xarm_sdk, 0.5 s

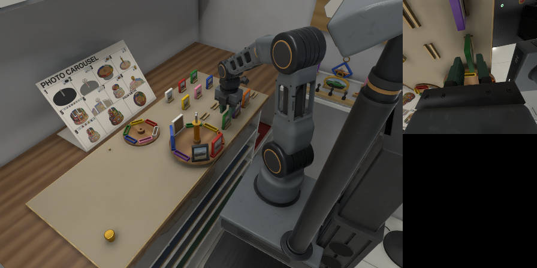R 352 -179 97, 0 0 -100, -100 4 0, 27. Base. Camera -9 590 770, 39 -61 -69, -85 -53 -1
arm.set_servo_cartesian([352.4, -178.9, 96.9, -179.9, 0.0, -92.1])
arm.set_gripper_position(245)
base.move(0.0, 0.0, 0.0)

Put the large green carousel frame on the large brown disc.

arm.set_servo_cartesian([351.7, -178.4, 76.4, -179.9, 0.0, -92.1])
arm.set_gripper_position(1)
